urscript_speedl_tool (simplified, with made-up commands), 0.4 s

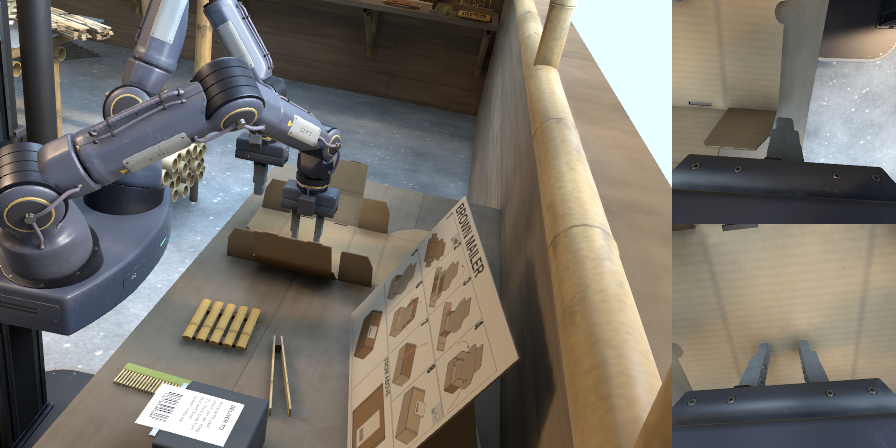R 26 676 1240, 0 100 0, 98 0 -21, 36. L -90 646 1399, 0 100 -1, -98 0 21, 0. Base. Camera 691, 6 45 89, 99 -13 0

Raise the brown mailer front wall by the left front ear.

right: speedl(in_tool([0.000, 0.000, 0.000, 0.00, 0.00, 0.00]), a=5)
right: rq_move(172)
left: speedl(in_tool([0.003, -0.047, -0.068, 0.00, 0.00, 0.00]), a=5)
left: rq_move(255)
set_base([0.000, 0.000, 0.000])
